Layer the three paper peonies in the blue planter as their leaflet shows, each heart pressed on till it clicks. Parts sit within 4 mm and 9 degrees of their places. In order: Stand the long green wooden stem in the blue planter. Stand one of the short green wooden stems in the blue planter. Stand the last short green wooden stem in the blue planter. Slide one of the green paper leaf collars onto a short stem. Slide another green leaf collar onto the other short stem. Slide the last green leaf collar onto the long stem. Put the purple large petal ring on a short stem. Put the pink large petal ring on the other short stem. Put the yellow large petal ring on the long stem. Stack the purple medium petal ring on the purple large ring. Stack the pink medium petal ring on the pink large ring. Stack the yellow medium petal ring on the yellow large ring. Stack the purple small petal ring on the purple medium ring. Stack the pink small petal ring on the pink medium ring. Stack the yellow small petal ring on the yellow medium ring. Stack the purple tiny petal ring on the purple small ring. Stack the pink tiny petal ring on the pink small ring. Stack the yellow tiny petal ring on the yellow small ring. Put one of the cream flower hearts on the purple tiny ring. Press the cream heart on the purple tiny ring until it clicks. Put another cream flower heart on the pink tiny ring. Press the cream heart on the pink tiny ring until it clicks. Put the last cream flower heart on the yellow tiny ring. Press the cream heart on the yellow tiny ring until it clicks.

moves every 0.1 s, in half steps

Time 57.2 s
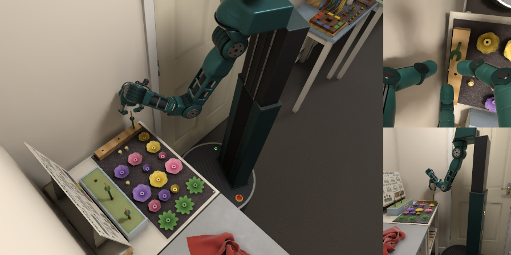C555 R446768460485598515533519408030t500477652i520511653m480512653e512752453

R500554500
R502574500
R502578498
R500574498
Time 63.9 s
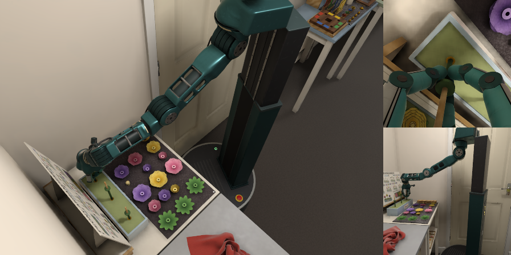C555 R416785385489599499586509450003t500491652i508505652m491505652e487717418

R500510500i488495493m513495493
Ri488495493m513495493
Ri488495493m512495493
Ri488495493m512495493
Rt500504498i491496495m510496495
Rt500501499i497499498m503499498
Rt500499500i501500500m499500500
Rt500499500m499501500
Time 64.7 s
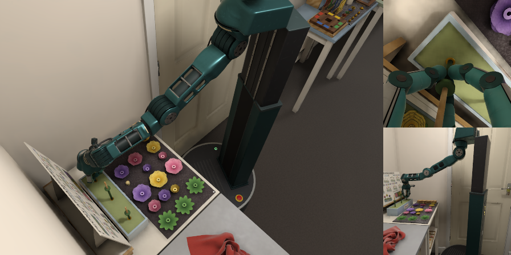C555 R416786385489599499586509450005t500490652i509505652m490506652e487716418

Rt500498500i501501500m499501500
Rt500498500i502501500m498501500
Rt500494500i506503500m495503500
Rt500489500i510506500m491505500
Rt500489500i510506500m491505500
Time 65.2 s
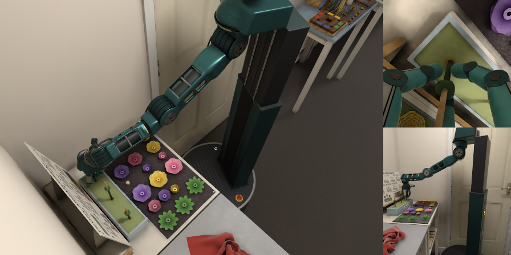C555 R416786385489599499586509450018t500483652i515508652m485509653e487716418

hold
hold
hold
hold
hold
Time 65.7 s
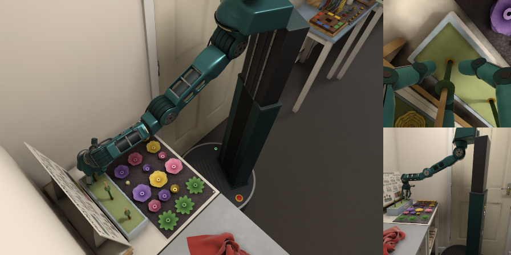C555 R416786385489599499586509450033t500475652i522512652m479512653e487716418

R500470500t500494501i505503500m495503500
R500438500t500488501i510506500m490506500
R500408500t500484500i514508500m486508500
R504400503500498498500t500483500i515509500m484509500
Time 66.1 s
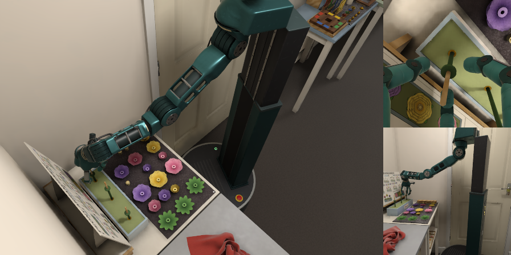C555 R415774385489599499586509450054t500464653i530517653m470517653e488719418

R523426518500492498500t500484500i514508500m485509500
R546462538500484498500t500490500
R569492532503478496500
R589512501503474496500
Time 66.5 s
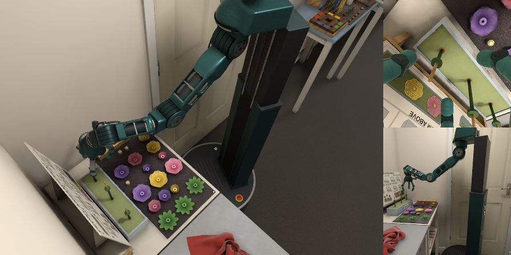C555 R424764390490599498591509459085t500449653i543525653m456525653e495729423

R600530471503472496500
R602536453503472494500
R595536443503472494500
R591536441503472496500
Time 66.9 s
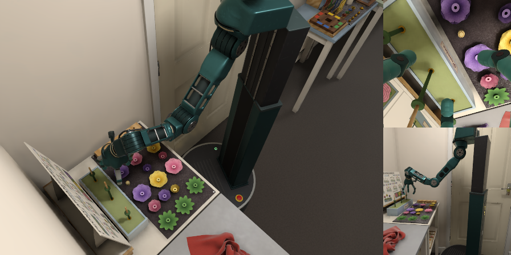C555 R443769383492600498597507477086t500449653i544525653m456526653e508739424

R591536441501472496500
R591534441501472496500
R590536440501472496500
R590540438503472496500
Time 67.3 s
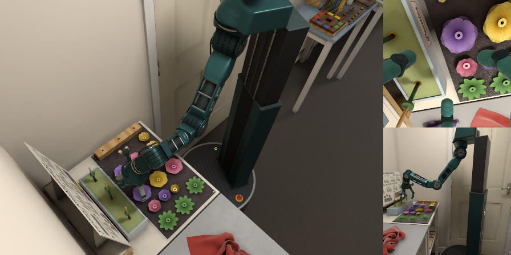C555 R465778369495600498600505500086t500449653i544525653m456526653e518743422

R586542438501472496500
R586544438501472496500
R583552441501472496500
R579560445501472496500
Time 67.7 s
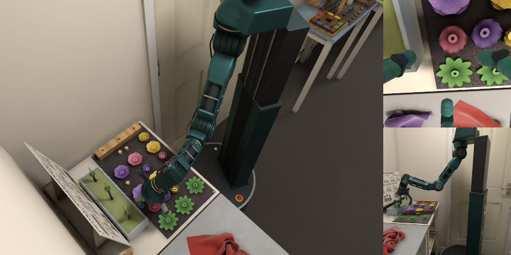C555 R481786357497600499598503518086t500449653i544525653m456526653e526744419

R564564456501476496500
R542564471500480498500
R521550485498488498500
R507524495498494498500
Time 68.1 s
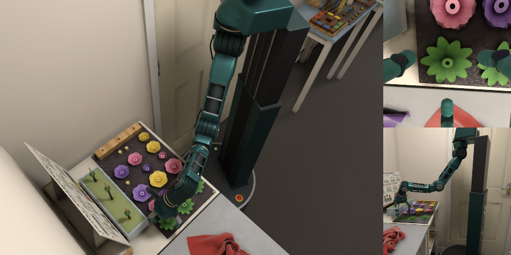C555 R492800349499600500594500534086t500449653i544525653m456526653e530744418

hold
hold
hold
hold
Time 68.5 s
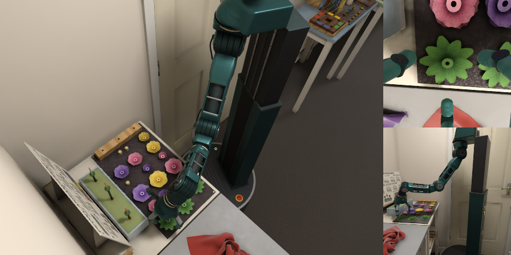C555 R493801349500600500594500535086t500449653i544525653m456526653e530744418

R500524500
R500544502500502502500
R500544502
R500530500500500500500
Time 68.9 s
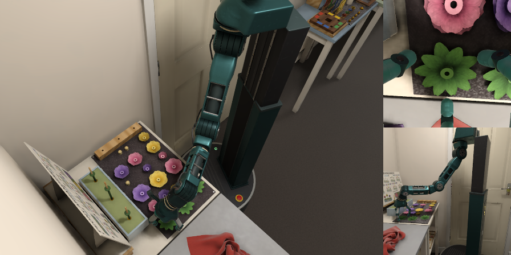C555 R493809349500600500594500535086t500449653i544525653m456526653e530744418

R500516498
hold
hold
Rt500503500i498499500m502499500
Rt500505500i496497500m504498500
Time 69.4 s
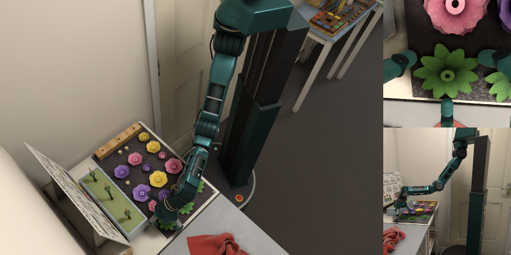C555 R493810349500600500594500535085t500450653i544526652m456525653e529743417

Rt500505500
Rt500505500m504498500
Rt500505500i496497500m504497500
hold
Rt500500499i499500500m501500500
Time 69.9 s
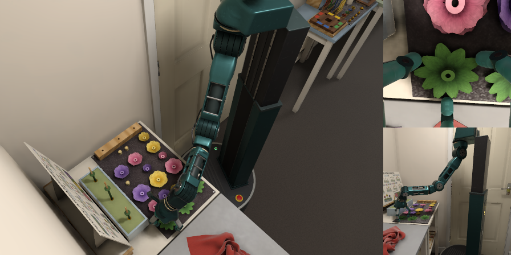C555 R493810349500600500594500535077t500456653i542524652m458524653e529743417

Rt500504499i496497499m505497499
R498498502t500506499i494496499m506496499
R495478507
R491454517500502500500
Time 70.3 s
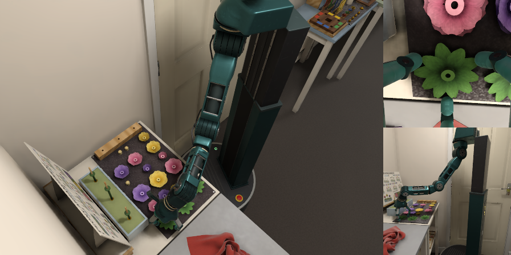C555 R492808349500600500594500535075t500456652i541524652m459524652e529744418

R480436535500506500500
R470428554500508500500
R461426562502510500500
R458426564502510500500
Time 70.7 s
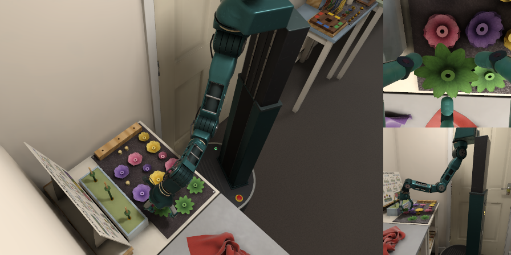C555 R488795357499600499595501531075t500456652i541523652m459524652e528747424

R455426561502510500500
R451428559502510500500
R445430557502510498500
R439430556500510498500
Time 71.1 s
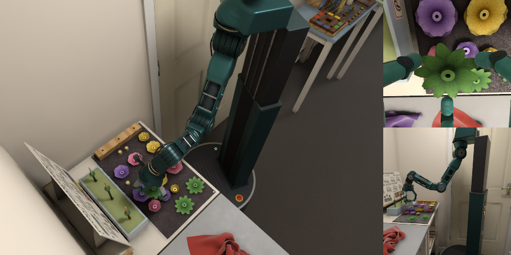C555 R478780370499600500597501523075t500456652i541523652m459524652e524748428

R434434553500510500500
R427440548502508500500
R420448541502508500500
R411454533502510500500
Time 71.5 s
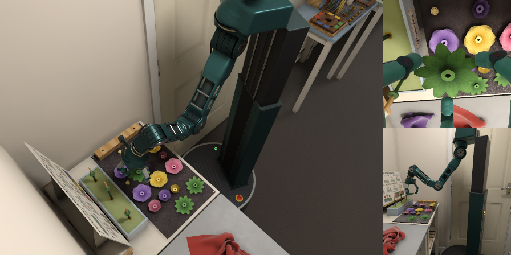C555 R464766381500600500599500517075t500456652i541523652m459523652e514744427

R404468524500510500500
R398480515500510500500
R393490506500510502500
R395496498500510502500
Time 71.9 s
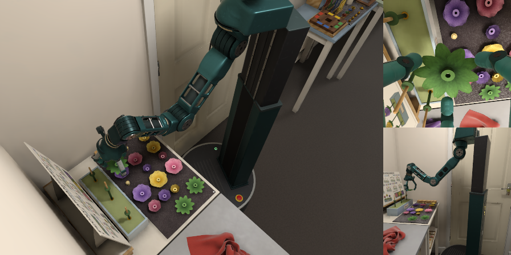C555 R443760386500600500600500510075t500456652i541523652m459523652e500735425

R393500496500510502500
R397504496500510502500
R414510495500508502500
R438514495500506502500
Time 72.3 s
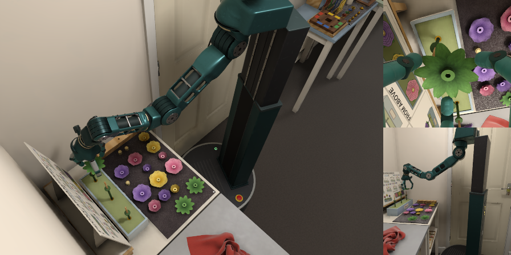C555 R421761385501600501600499502075t500456652i541523652m459523652e488722423

R468510496
R490504498
hold
hold
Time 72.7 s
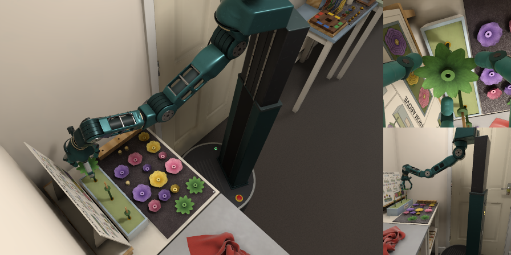C555 R415762385500600500600500501075t500456652i541523652m459523652e485718422

R502504498
R503508496
R503512496
R500512498
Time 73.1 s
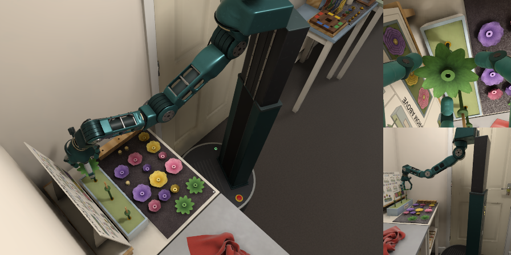C555 R415764385500600500600500500075t500456652i541523652m459523652e486719422

R500508500
hold
hold
R500516500
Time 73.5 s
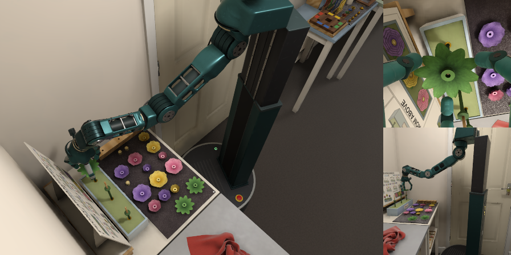C555 R415765385500600500600500501075t500456652i541523652m459523652e486719422

R502532500
R502544500
R500546500
R500540500
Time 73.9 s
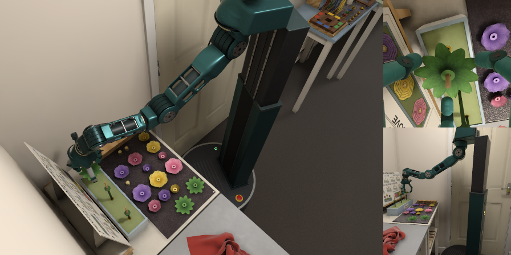C555 R415773385500600501600500501075t500456652i541523652m459523652e487721423

R500528500
R500514500
hold
R500500500
hold
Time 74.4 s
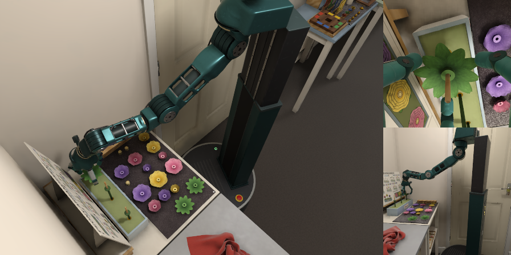C555 R415777385500600500600500501075t500456652i541523652m459523652e487721423

Rt500503500i496497500m504497500
Rt500501500i499499500m501499500
R500498500t500499500i501500500m499500500
Ri501501500m499501500
Rt500498500i502501500m498501500
Rt500498500i502501500m498501500
Rt500496500i502501500m498501500
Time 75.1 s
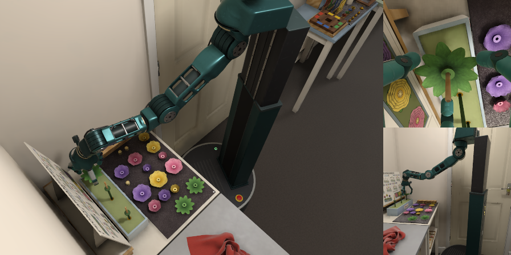C555 R415777385500600500600500501080t500454653i543525652m457525652e487721423

Rt500496500i501500500m499500500
R502492500t500496500i501501500m499501500
R507470505
R519456518
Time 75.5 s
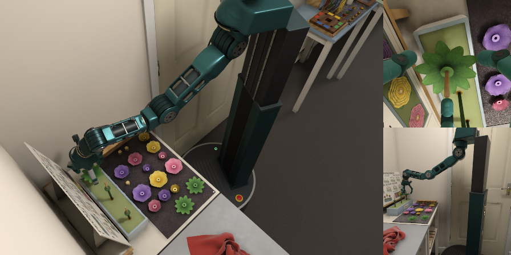C555 R416774385500600500600500501085t500449653i544525652m456525652e487722423

R541462542500498500500
R565482560
R583502551500498500500
R594518529500498498500
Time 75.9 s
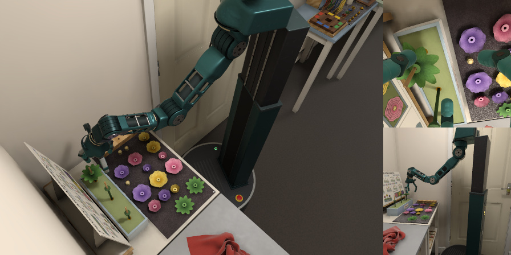C555 R426769393499600500600501502085t500449653i544525652m456525652e497736430

R601528501500498498500
R602534483500498498500
R600538473502498498500
R597538468502496498500
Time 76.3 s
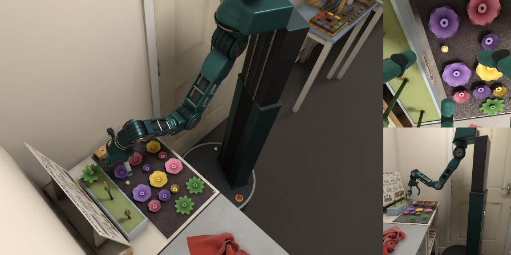C555 R449776392499600500600501503085t500449653i544525652m456525652e512746434

R595536466
R594536464500498498500
R594538462498498498500
R594538460
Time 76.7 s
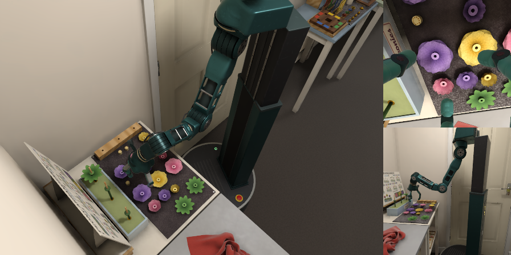C555 R469783385499600500600501505085t500449653i544525652m456525652e523751435

R592538459500498498500
R591538457500496500500
R591538457
R591536457500498498500
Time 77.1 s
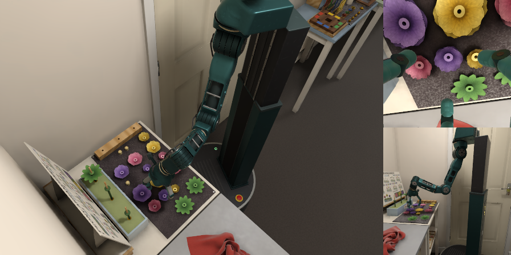C555 R489792375499600500600501507085t500449653i544525652m456525652e532753435

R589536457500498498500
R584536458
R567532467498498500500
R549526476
